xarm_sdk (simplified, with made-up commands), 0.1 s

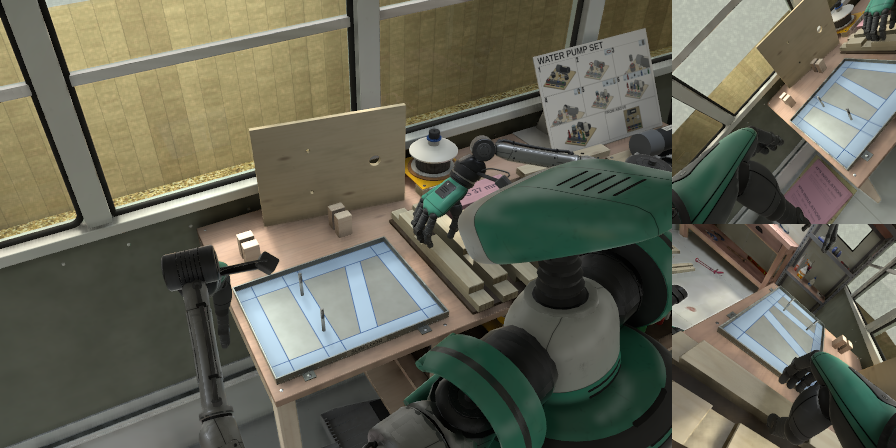R 468 -212 75, 1 1 -100, 27 96 1, 44, tips 15 18 124, 21 76 125, 4 77 125, -12 79 122, -28 81 109. L 467 341 227, 0 1 -100, -85 53 0, 96, tips 15 12 123, 21 -106 124, 4 -106 125, -13 -107 122, -28 -104 102. Base. Camera -221 646 950, 62 -50 -60, -66 -75 -6
right.set_servo_cartesian([468.2, -212.4, 74.9, 179.1, 0.2, 164.4])
right.set_gripper_position(386)
right.move_thumb(15.2, 18.2, 124.2)
right.move_index(20.9, 76.2, 125.4)
right.move_middle(4.1, 77.3, 125.2)
right.move_ring(-12.4, 79.2, 121.7)
right.move_little(-27.5, 81.0, 109.0)
left.set_servo_cartesian([467.5, 341.0, 226.8, 179.9, 0.6, -122.1])
left.set_gripper_position(850)
left.move_thumb(15.1, 12.0, 123.1)
left.move_index(21.1, -105.7, 124.2)
left.move_middle(4.0, -106.2, 125.3)
left.move_ring(-12.5, -106.9, 121.5)
left.move_little(-28.1, -104.4, 102.2)
base.move(0.0, 0.0, 0.0)

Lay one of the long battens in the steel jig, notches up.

right.set_gripper_position(424)
right.move_thumb(15.2, 16.3, 124.4)
right.move_index(20.9, 78.5, 125.4)
right.move_middle(4.1, 77.9, 125.4)
right.move_ring(-12.4, 79.0, 121.7)
right.move_little(-27.5, 81.0, 108.9)
base.move(-0.1, 0.0, 0.0)
